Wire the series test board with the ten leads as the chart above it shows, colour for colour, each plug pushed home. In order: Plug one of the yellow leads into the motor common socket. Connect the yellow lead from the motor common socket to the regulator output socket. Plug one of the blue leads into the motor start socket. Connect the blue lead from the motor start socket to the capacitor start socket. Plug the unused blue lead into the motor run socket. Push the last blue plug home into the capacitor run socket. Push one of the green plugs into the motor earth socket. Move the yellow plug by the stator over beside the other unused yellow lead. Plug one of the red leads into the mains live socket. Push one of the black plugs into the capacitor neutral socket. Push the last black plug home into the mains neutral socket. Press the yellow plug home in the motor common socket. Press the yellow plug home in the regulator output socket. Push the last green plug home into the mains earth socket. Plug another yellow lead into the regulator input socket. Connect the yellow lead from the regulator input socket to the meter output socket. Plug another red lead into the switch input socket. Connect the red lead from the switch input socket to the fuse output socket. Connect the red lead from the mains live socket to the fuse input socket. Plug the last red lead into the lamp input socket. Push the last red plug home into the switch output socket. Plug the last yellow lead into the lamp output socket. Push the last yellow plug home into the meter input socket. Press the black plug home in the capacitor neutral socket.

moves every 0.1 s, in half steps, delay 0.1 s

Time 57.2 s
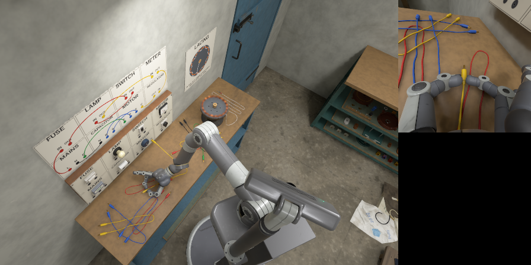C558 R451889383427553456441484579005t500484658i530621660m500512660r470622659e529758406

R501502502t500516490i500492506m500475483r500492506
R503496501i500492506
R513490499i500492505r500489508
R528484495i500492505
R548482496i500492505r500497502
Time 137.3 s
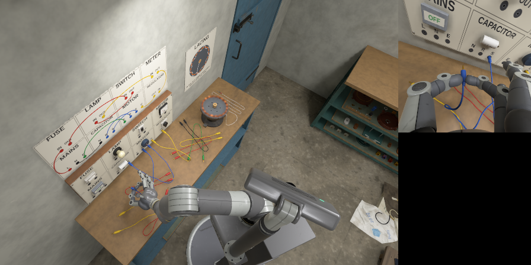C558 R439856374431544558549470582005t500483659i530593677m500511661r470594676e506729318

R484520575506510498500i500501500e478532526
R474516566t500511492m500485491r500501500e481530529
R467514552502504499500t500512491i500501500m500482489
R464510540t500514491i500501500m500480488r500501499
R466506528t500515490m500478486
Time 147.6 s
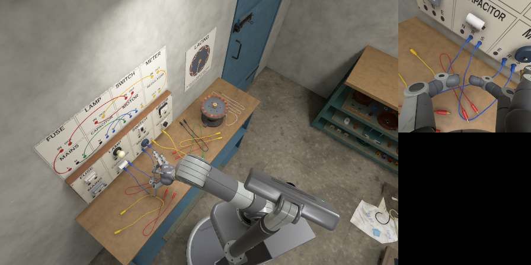C558 R463853394428565522509478597017t500479658i530625657m500519660r470622659e515716343

R554498545500470478500e528484549
R557500546501468480500e523492547
R559500546502466482500e518498545
R559502548502464484500e509506546
R561504547504464488500e506514547
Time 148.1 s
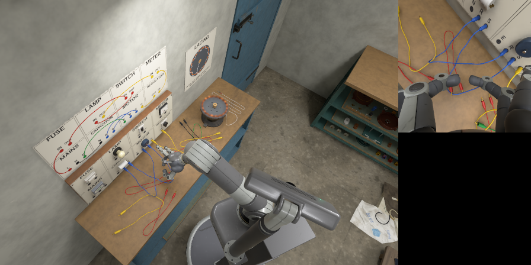C558 R478853405439579503477478595017t500479658i530625657m500519660r470622659e522712355

R561506547503464490500e503518546
R563506546503464490500e499524546
R562506544505464490500
R560508543505464490500
R560506543505466491500
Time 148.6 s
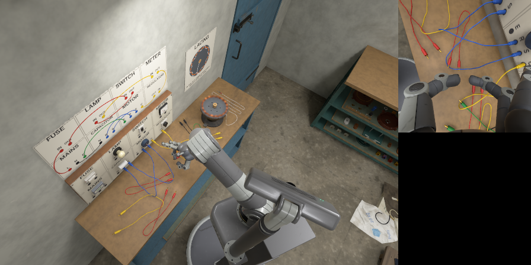C558 R495855417449585487444479580017t500479658i530625657m500519660r470622659e522717368

R560506543503466492500
R557506542502466495500e499532541
R554506539500466496500
R551506538495466498500
R550506539488466503500
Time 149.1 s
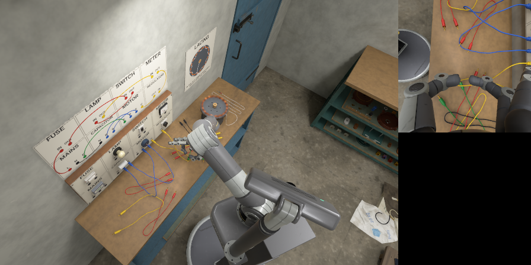C558 R512856429461588474419480556017t500479658i530625657m500519660r470622659e523725379

R550506540484468504500
R550506539484468504500
R548504535482468503500
R545506534482468503500
R544516536482470503500
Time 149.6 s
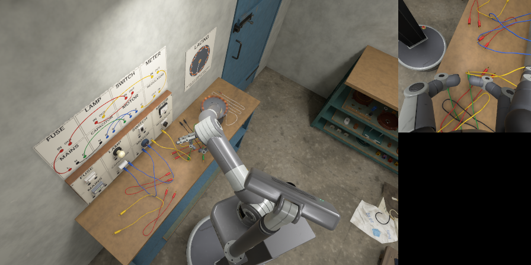C558 R526858439471582451406484529017t500479658i530625657m500519660r470622659e531737399

R537526535481472501500
R528544532483476500500
R519562531487478501500
R512570530489480500500
R508568525489484500500
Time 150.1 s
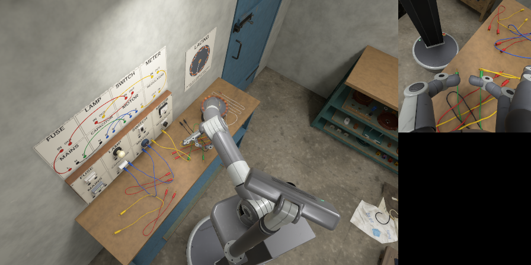C558 R535867448486572432401486506017t500479658i530625657m500519660r470622659e542760415

R505552517494488500500
R503530512496494501500
R498512505498498501500
R501506502
hold
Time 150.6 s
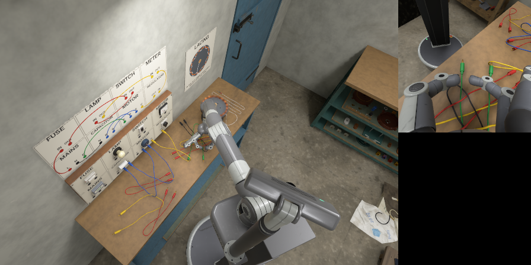C558 R537879452493567426401486497017t500479658i530625657m500519660r470622659e549779421

R500500500
hold
hold
R500500494
R502498482
R501496470
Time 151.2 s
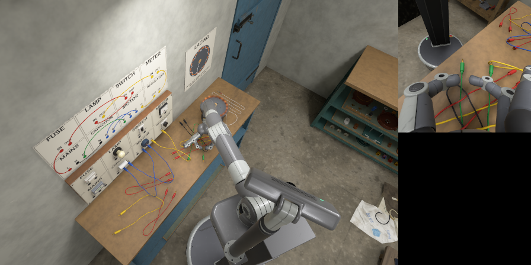C558 R537879452493567426401486497017t500479658i530625657m500519660r470622659e548779420

R502498461502500499500
R502504463
R503512469
R502522482
R502530493
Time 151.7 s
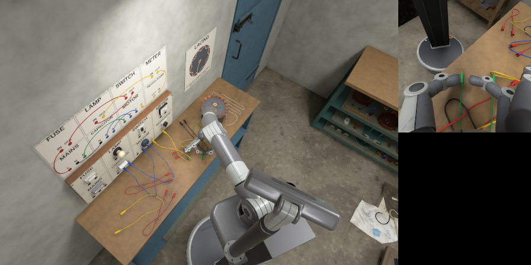C558 R537880443493568427401486497017t500479658i530625657m500519660r470622659e541771416

R501532502
R500528506
R500522506
R499516503
R498510501
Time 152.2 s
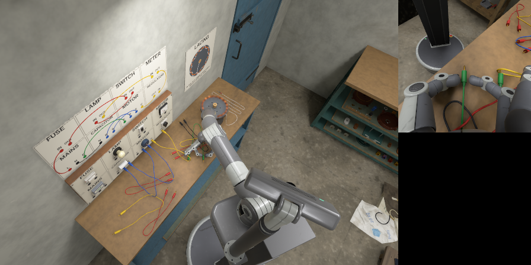C558 R538888443493568427401487497017t500479658i530625657m500519660r470622659e542778417

R498506501r500504496
R500504500500502500500r500505496
Rr500505495
Rr500503497
Rr500499500
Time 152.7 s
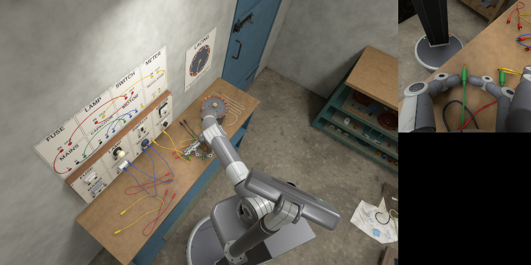C558 R537889443492568427401486498016t500479658i530625657m500519660r470625656e543779418

Rt500504500m500496500
Rt500505500m500495500r500499501
Rm500495500
Rt500504500m500495500
Rt500499500m500499499
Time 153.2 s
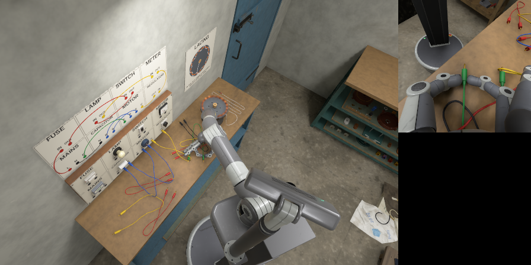C558 R537889443492568427401486498009t500483658i530625657m500515660r470625656e543780418

Rt500505497i500498502m500490494r500496503
Rt500511493i500494505m500481488r500493506
Rt500515491i500492507m500476484r500493506
Rt500513492i500492506m500478486r500492506
R502496499t500515491i500492506m500476485r500492506
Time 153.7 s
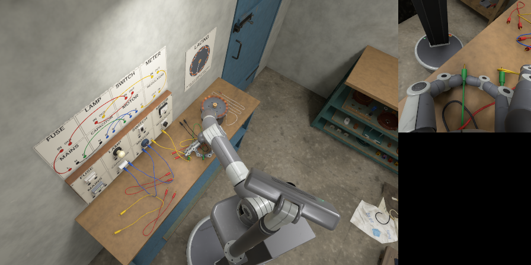C558 R537889443492568427401486498006t500484658i530620661m500513659r470621660e543780418

R501492497i500492506m500476484r500492506
R497484493499502496500i500492505m500475484r500492506
R493478483496504495500t500516490i500492505r500492505
R488472468495508493500t500515491i500493504m500477485r500492505
R483470457494510490500t500512493i500492505m500482489r500492505
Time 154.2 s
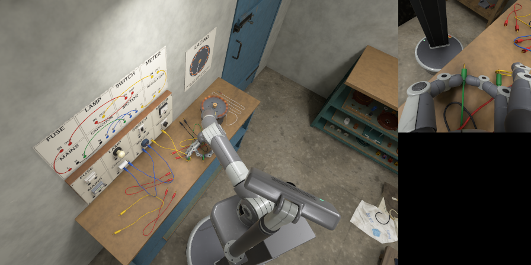C558 R537886441492567426401488500005t500484658i530607670m500512660r470611667e541776417

R479468452491512488500t500509495i500492504m500486492r500492505
R478470449491514488500m500487493r500492505
R473474446491514493500t500510494i500498501m500485491r500491504
R467476442491514495500t500509495i500497501m500486492r500493503
R460482436491516495500r500495502e473468474
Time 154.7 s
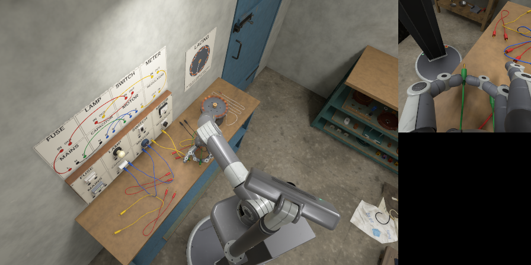C558 R531878427489563423401497512005t500484658i530598675m500512661r470598675e534764411

R452488433493518498500m500487493e472470472
R447490431494518500500i500498500e474470472
R445490431494518502500i500499500m500486492e476472473
R445492431494518502500
R446492429493520503500m500487493
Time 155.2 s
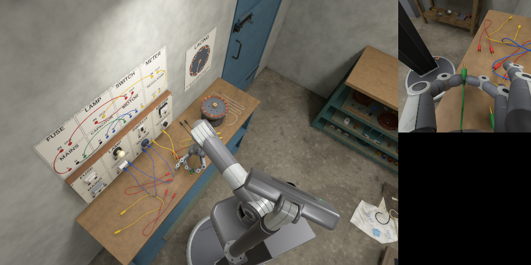C558 R517874409477558422404500529005t500484658i530594676m500512661r470594677e526755403

R446490429493520503500i500501500m500486492r500501500
R446490429494518502500t500511494m500483490
R444492429495518504500t500512493m500481488
R444492429495518504500i500499500m500482489r500498501
R447492426494518502500t500509495i500498501m500486492e481478469
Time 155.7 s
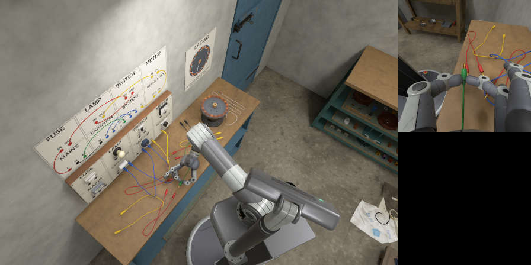C558 R501872389461554425411500546005t500484658i530595676m500512661r470599675e522747395

R448492422493518503500t500511494i500499500m500483490r500493503e482482471
R446492416493516503500t500512493m500481488r500492505e482486471
R445492414493514503500t500514492i500501500m500479486r500492505
R445494410491510504500t500515490m500476484r500492506
R445494410491508504500t500517489i500501500m500474482r500493506
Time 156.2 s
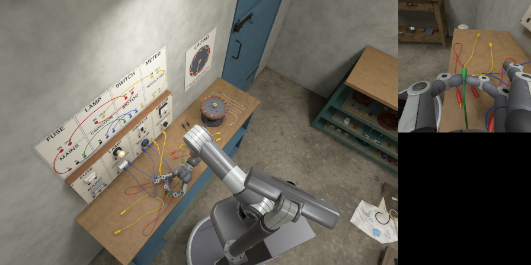C558 R486869372444551435424499565005t500484658i530594676m500512661r470624657e518740387

R443496410491504504500r500492508e478498470
R443494409493502503500r500489511e473502463
R440494401491498504500r500488513e473504463
R438494391488494503500e471508464
R435496379488490503500e467512459
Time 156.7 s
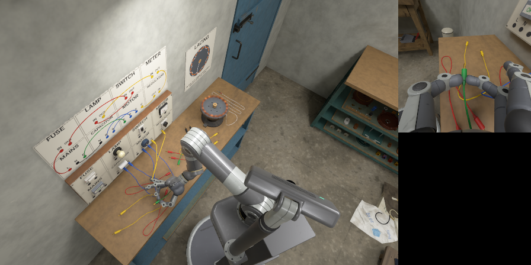C558 R472868359429549449440497580005t500484659i530595677m500512661r470638642e516736381

R432494365489486504500e465514456
R430494349485482506500e463520454
R505500496500496500500e502502506 B500500500
hold
R495504470
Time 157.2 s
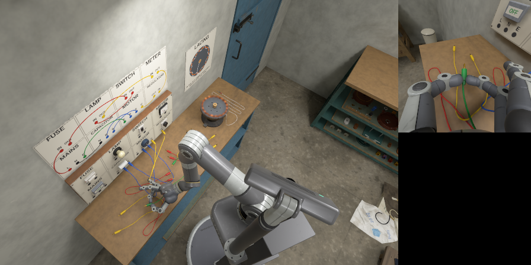C558 R465867359420551469460493592005t500484659i530595677m500512661r470637643e515732376

hold
R489502468
R494498468
hold
R491500471
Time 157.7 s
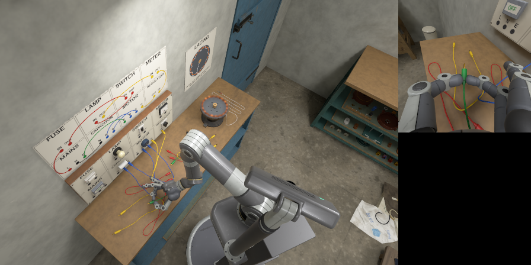C558 R466867359421551465457494590005t500484659i530595676m500512661r470637643e515733377

R492500473
R494500474
R494500474
R493500477
R493500477
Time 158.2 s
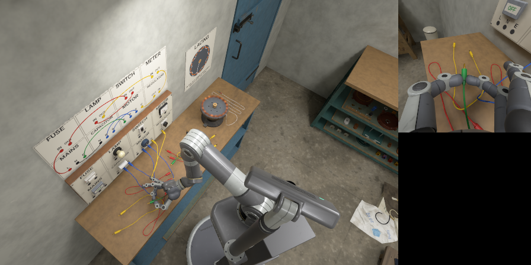C558 R466867359421550465456494589005t500484659i530595676m500512661r470637644e515733378

R494500479
hold
Re506506515
Re520504535
Re528504543
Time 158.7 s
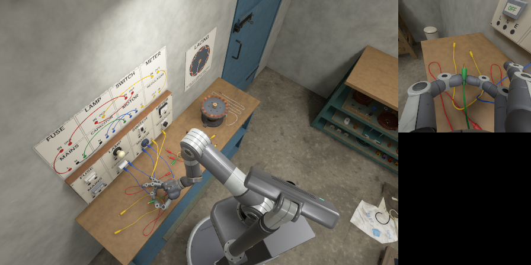C558 R466867360422550464455494589005t500484659i530595676m500512661r470637644e517733379

Re533506547
Re536508548
Re535510546
Re535512544
Re537516546
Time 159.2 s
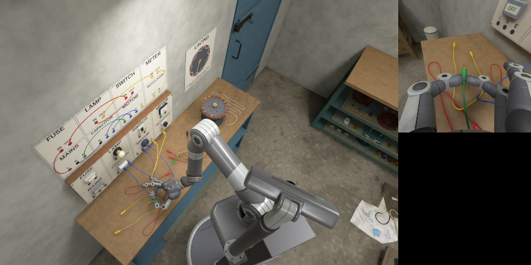C558 R466867360421550464455494589005t500484659i530595676m500512661r470637644e527734392

Re539518545
Re541520544
Re540522542
Re543524543
Re542528542
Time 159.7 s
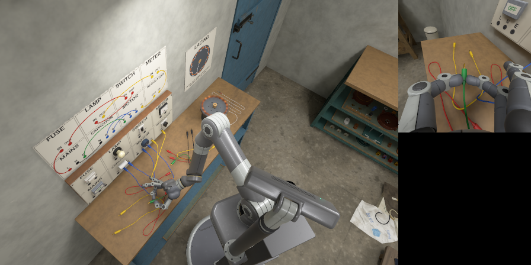C558 R466867360422550464455494589005t500484659i530595676m500512661r470637644e539737404

Re543530539
R495500476e546534540
Re545536538
Re546538536
Re548542535
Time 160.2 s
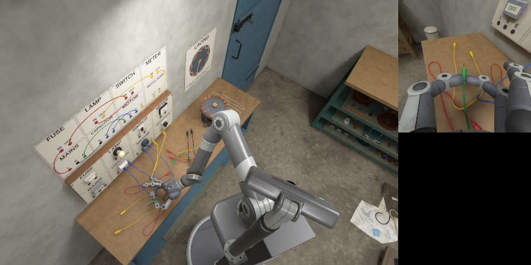C558 R466867360422550464455494589005t500484659i530595676m500512661r470637644e552743415

Re547544533
Re548548530
Re550548530
Re549554526
Re548556524
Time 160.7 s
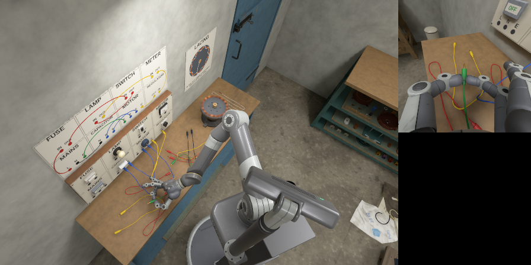C558 R466867360422550463455494589005t500484659i530595676m500512661r470637644e565752422

Re550556523
Re549562520
Re548562518
Re544560515
Re541562512
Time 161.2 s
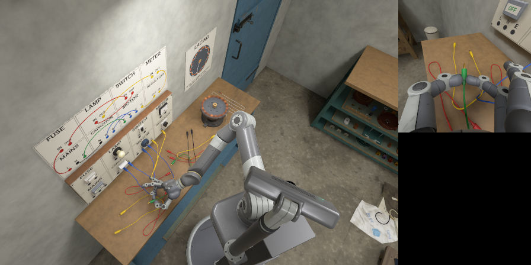C558 R466867360422550463455494589005t500484659i530595676m500512661r470637644e575762427

R496500478e539556511
R498500484e538548509
R504500494e543542507
R510498509e562546506
R516498524e585562503
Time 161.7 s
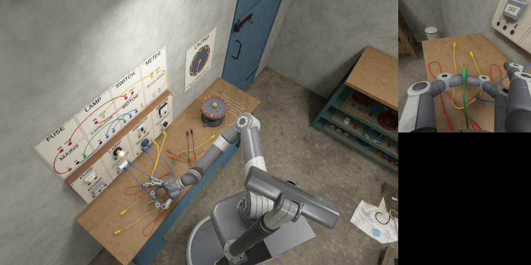C558 R467867361422550463454494589005t500484659i530595676m500512661r470636645e583768428

R519500538
R520498546499494496500
R523494547498496490500m500474483r500492507
R523492542498496484500t500513492i500498500m500479487r500493506
R521490537499496477500t500511493i500498501m500482489r500493506
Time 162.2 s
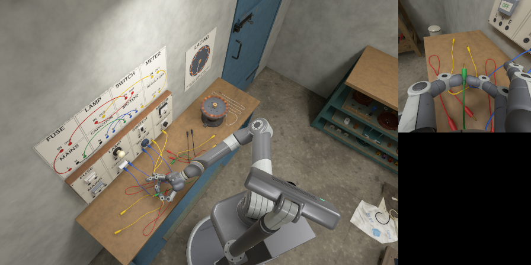C558 R472866371425552459451497587005t500484659i530595676m500512661r470625657e603777428

R519486533499496470500t500509495m500486492r500492506
R519484527499494464500t500511494m500483490r500492506
R520484524499494464500t500512493i500501499m500481488r500492506
R519484527499496464500t500514491m500478486r500492505
R519484527499494464500t500515490m500476484r500492505
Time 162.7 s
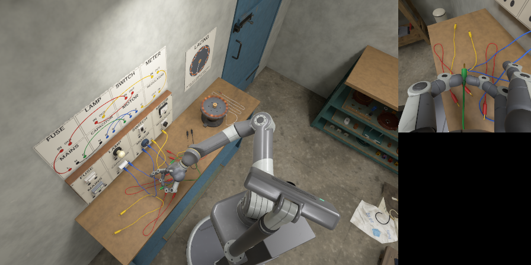C558 R479862380444570456448513585005t500484659i530593677m500512661r470613666e600762427

R519484527499494464500t500517489m500474482r500492505
R517486528499496464500r500492505
R517488526499496466500r500491504
R514488520500496472500r500494503
R510492513501496480500r500495502
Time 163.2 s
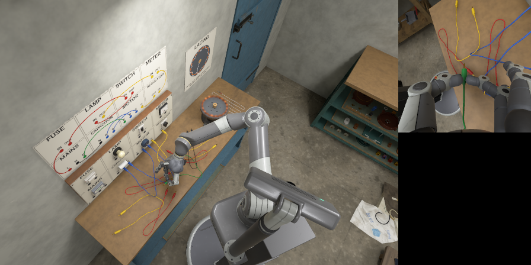C558 R485858387472584453453531582005t500484659i530594676m500512661r470599674e587748424

R506496509501496487500
R502498506
R501500502t500515490m500476484r500499501e500504500
Rt500512493i500497502m500481489r500496502
Rt500509495m500486492
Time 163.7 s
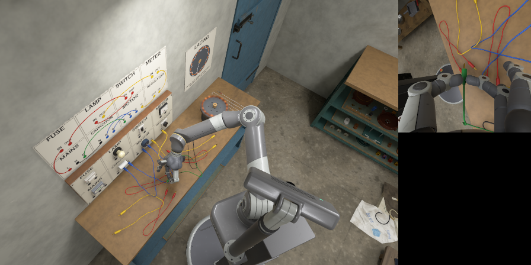C558 R486857389482586453454535581005t500484659i530594676m500512661r470595676e582745423

Ri500499501r500499500
hold
Ri500502499r500503499
R501500502500502500500
R500500504503506501500
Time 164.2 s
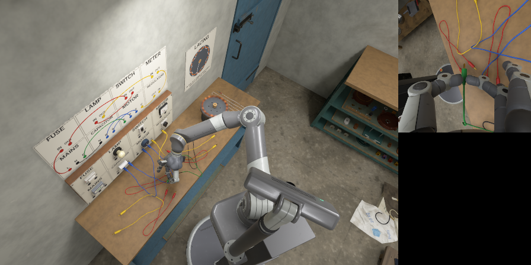C558 R486857389482586453454535582005t500484659i530593677m500512661r470593677e582745423

R501498508503510503500
R503496514507518506500
R502496521510526509500
R502496523511530511500m500485492
R503496525511532511500r500501499
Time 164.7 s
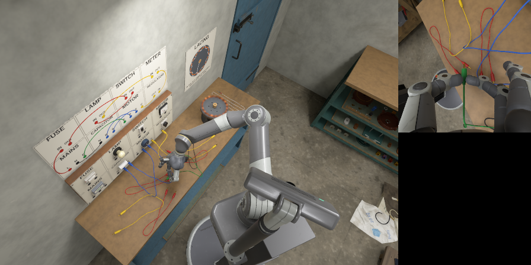C558 R486857393471588462467528590005t500484659i530594677m500512661r470594677e587741421

R501496525513532510500t500510494m500484491
R501496525513532510500
R501496523513534510500t500512493m500482489
R503498525513534510500t500513492m500479487
R502498523513532510500t500515491m500477485
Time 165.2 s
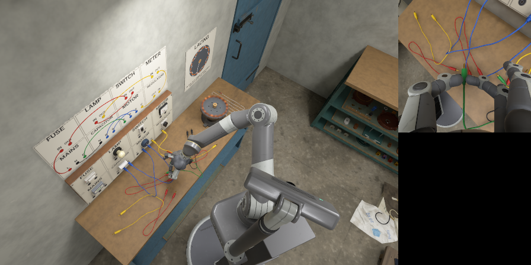C558 R486856401453587484495516599005t500484659i530594677m500512661r470594676e588726413

R502496521511532511500t500516490m500475483
R500494522511530511500t500517489m500473482
R499494524513530510500
R499494526512532508500m500473481
R499496526514532508500
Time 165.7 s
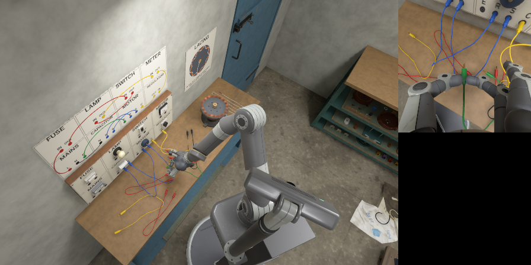C558 R486855407443582507524507597005t500484659i530594677m500512662r470594676e568709396

R500496528514532509500
R502498527515532511500
R507500529514524514500
R511504534515516518500
R519508538516508524500
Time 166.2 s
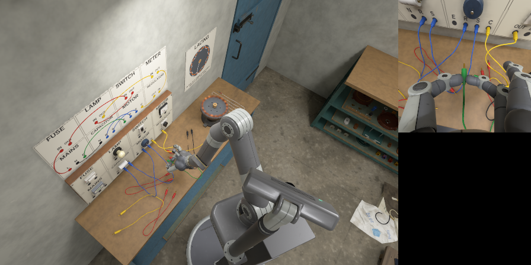C558 R486853416439572532548501588005t500484659i530594677m500512661r470594676e554707388

R522508541516500530500
R523508542517494532500
R523510542517492532500
R525510542517494532500e551586581
R525510542517494532500e554590573
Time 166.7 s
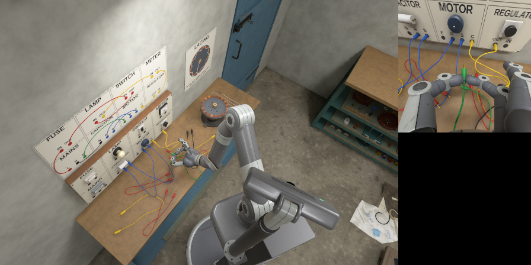C558 R492855428422548540546501589005t500484659i530594677m500512661r470595676e561723406

R522510541517492532500e557588564
R520508535515494528500
R516506524510496520500
R510504513507498512500
R503502507503498507500t500516489m500475483r500499500
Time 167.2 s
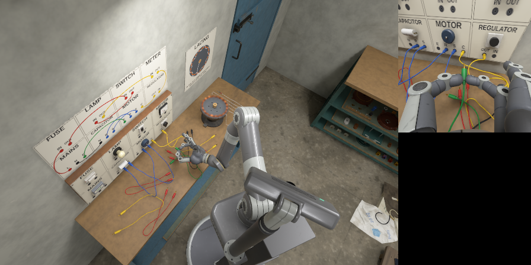C558 R497856437411523540541500591005t500484659i530594677m500512661r470595676e574742421

Rt500513492i500498501m500480487r500497501
Rt500510494i500497501m500485491r500496502
Rt500509494i500498500r500499501
Ri500501500r500501500
Ri500502499r500502499
